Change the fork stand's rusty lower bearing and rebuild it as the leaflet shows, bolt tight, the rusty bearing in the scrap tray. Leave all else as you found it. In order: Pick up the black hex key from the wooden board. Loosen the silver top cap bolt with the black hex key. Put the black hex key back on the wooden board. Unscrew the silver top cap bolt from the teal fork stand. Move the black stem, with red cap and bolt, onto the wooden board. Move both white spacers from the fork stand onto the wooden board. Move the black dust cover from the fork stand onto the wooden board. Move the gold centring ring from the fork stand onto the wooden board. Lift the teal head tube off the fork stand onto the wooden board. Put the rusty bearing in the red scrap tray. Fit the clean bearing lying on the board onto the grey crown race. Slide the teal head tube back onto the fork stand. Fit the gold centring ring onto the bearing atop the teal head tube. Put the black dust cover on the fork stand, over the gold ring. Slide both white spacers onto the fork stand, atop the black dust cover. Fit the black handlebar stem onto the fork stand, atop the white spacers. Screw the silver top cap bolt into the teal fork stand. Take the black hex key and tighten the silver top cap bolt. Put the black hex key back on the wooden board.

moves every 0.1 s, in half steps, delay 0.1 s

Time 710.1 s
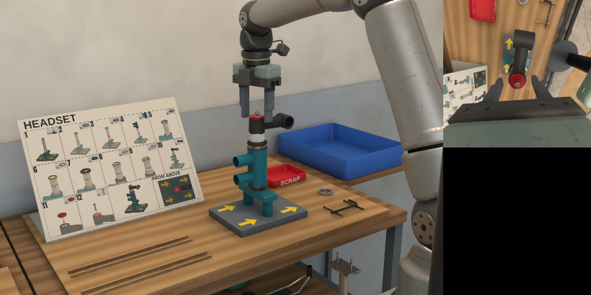C517 R520578550500600500567500426061e567505475

R500524500499518498500
R500512500
R500504500500502500500
hold
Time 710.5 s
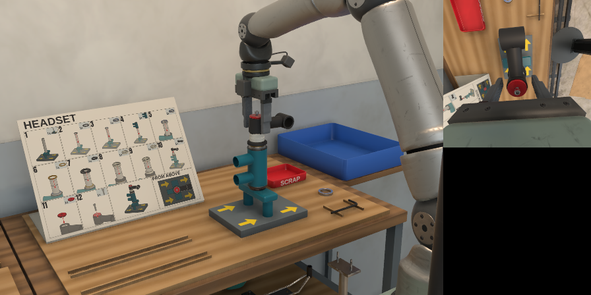C517 R519583551500600500553500415061e566505475

hold
R500500500500500500466
hold
hold
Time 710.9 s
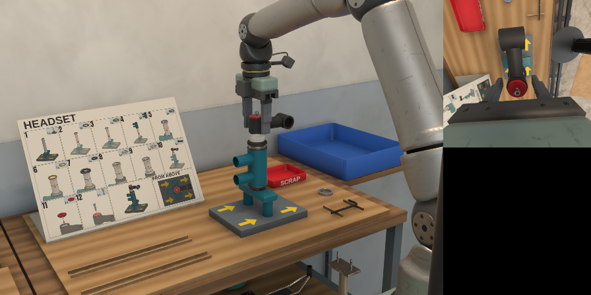C517 R520583551500600500552500415047e566505475

hold
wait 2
R500492500
R500484500
R500486500
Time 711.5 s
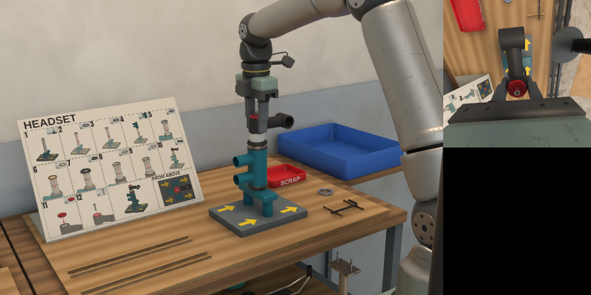C517 R520583551500600500552500415038e566505475

hold
hold
hold
R500486500
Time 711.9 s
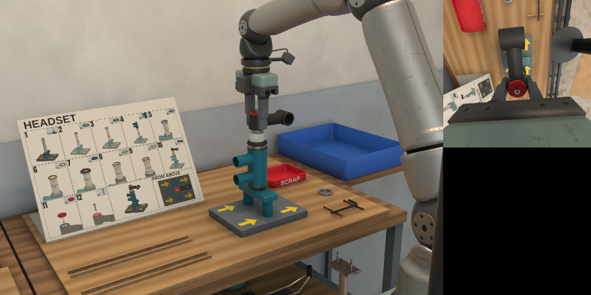C517 R520581551500600500553500415038e566505475

R500470500
R500458500
R498450499
R481440493
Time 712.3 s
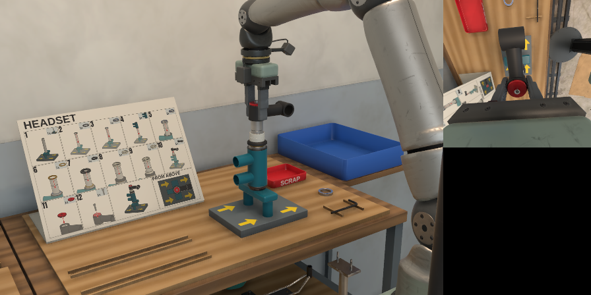C517 R519574551500600500552500415038e566504474

R460440484
R430472472
R406508463
R395532460
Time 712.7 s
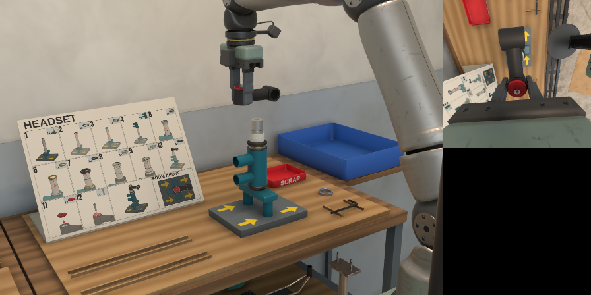C517 R508566546500600500552500415038e563505473

R397542461
R399544460
R399544460
R399546460
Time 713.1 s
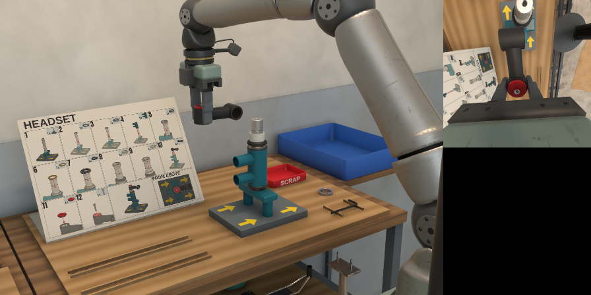C517 R485575537500600500552500415038e552510475

R399546460
R397546461
R399546460
R400548462
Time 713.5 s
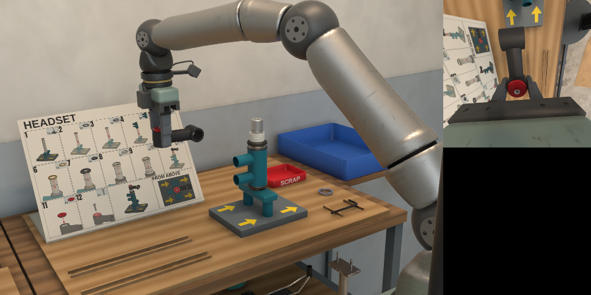C517 R462585528500600500553500415038e538519477

R402550464
R411564465
R425578470
R446596478
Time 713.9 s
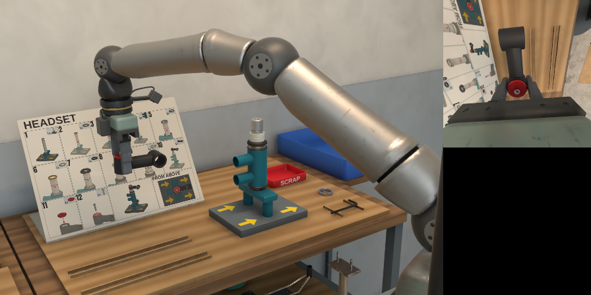C517 R442598520500600500553500415038e523534477

R465608487
R484610494
R496606499
R500588500
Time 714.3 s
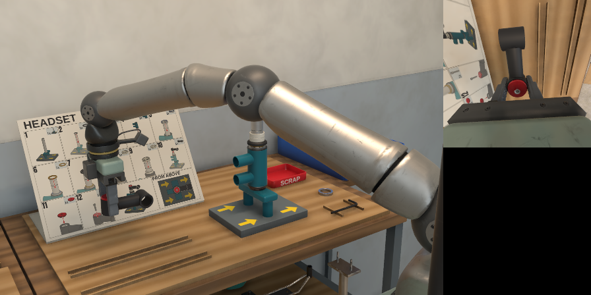C517 R435622518500600500553500415038e515545478

R501564502
R502542499
R502528499
R500524500
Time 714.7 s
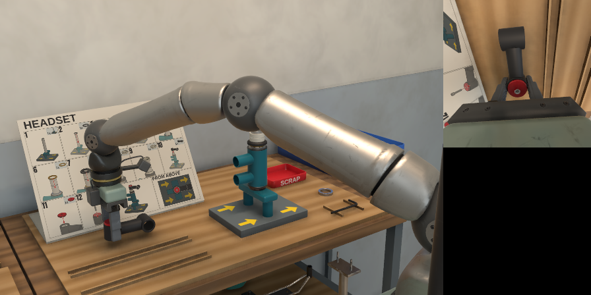C517 R435635518500600500553500415038e513550479

R500520500
R500510500
hold
hold
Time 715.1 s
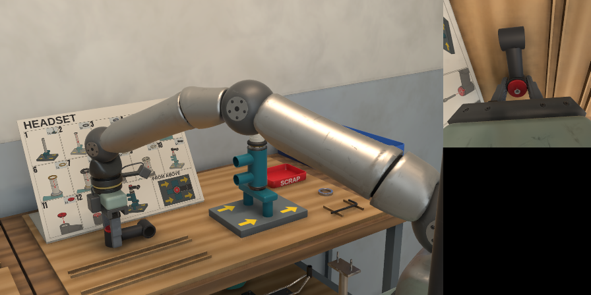C517 R435638518500600500553500415038e512552480

R500502500500500500524
hold
hold
hold
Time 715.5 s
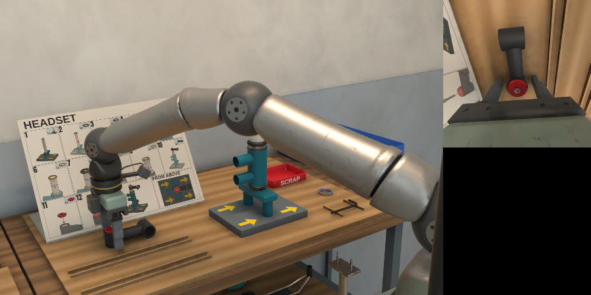C517 R435639518501600500553500415062e512553479

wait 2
R500480500500512500500
R500454500500526500500
R500422500500540500500
R504402501500554500500
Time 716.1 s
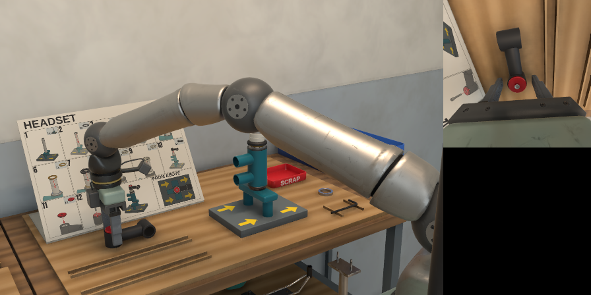C517 R435634518500600500544500410062e513550479

R516390506500566500500
R533390513500574500500
R554402522500576500500
R575416528500576500500
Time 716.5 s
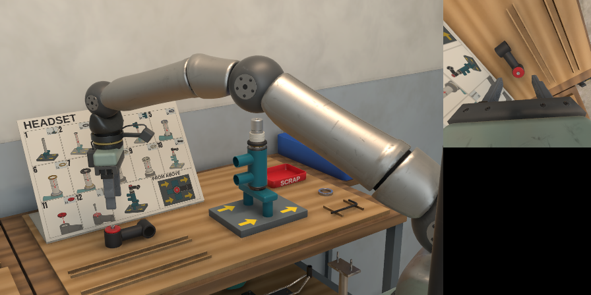C517 R439611519500600500497500400062e517539475

R594434535500574500500
R603448539499570498500
R605454540499568498500e554442484
R603456541500570500500e551448483
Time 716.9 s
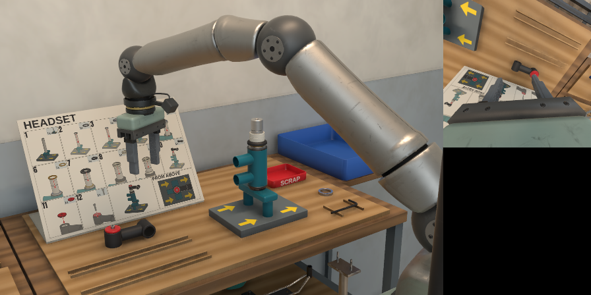C517 R458595527500600501444500417062e530523473

R603458539500576500500e550454486
R605458540498586501500e546462487
R603458541498594499500e540468486
R600458538499600498500e536474488
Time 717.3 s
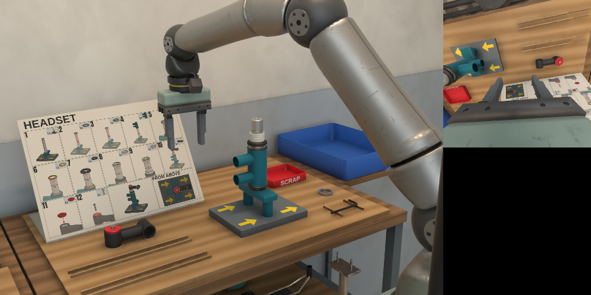C517 R481586536499600500407499463062e541512469

R597460539499602498500
R597462539500604500500
R597470539500604500500
R593484534499598498500
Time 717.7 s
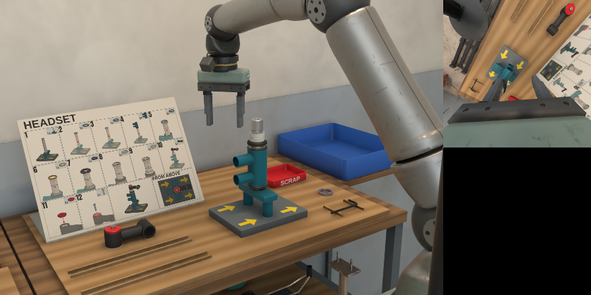C517 R503577544499600500408499540062e549507467

R570520526499576498500
R542552517500548500500
R519556509500522500500
R507544502
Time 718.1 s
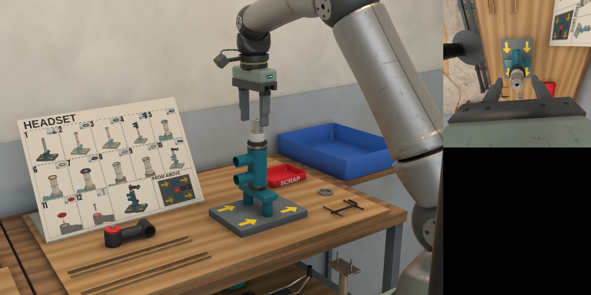C517 R519580550500600500445500584062e551506467

R500534500
R500526500
R500514500
hold
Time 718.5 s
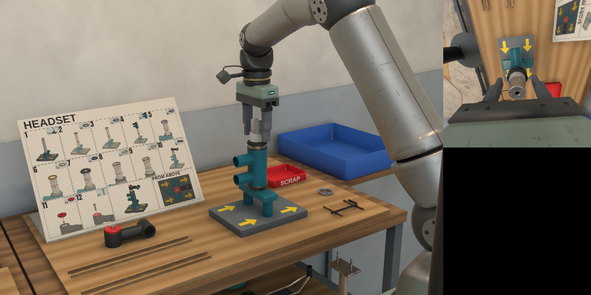C517 R520588551500600500447500585062e550507468

hold
R500500500500500500462
hold
hold
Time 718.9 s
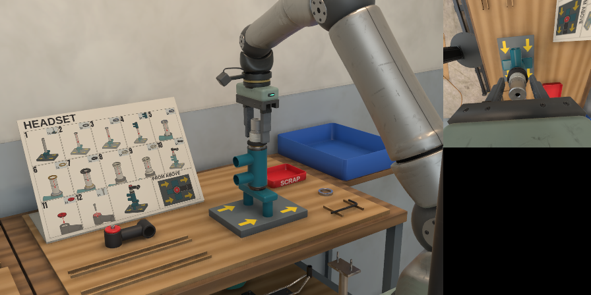C517 R520589550500600500447500585038e550507468

hold
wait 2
R500474500
R500448500
R500426500
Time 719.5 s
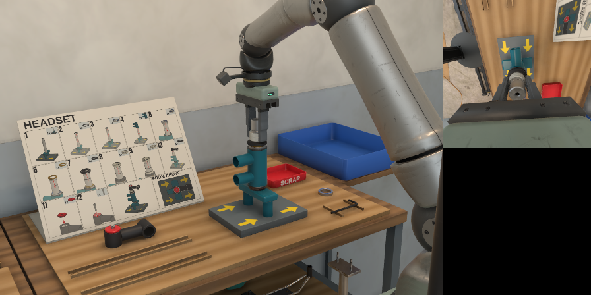C517 R520587551500600500447500585035e551507468

R497420497
R488442472
R474480447
R462526428
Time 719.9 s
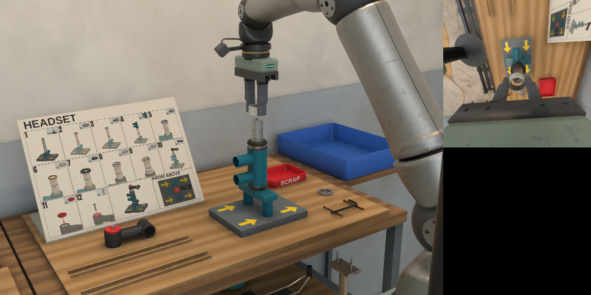C517 R519572548500600500447500585035e553504465

R458560419
R457576415
R459582416
R464590425
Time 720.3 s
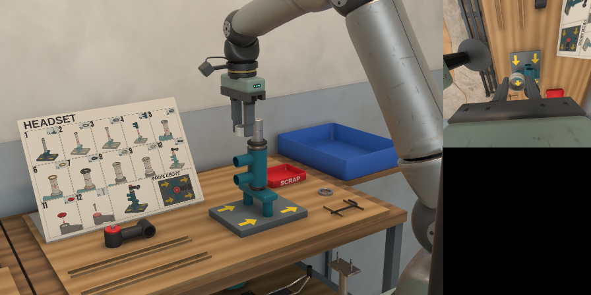C517 R510582531500600500447500585035e554501456

R467598437
R476608453
R484616467
R491618482
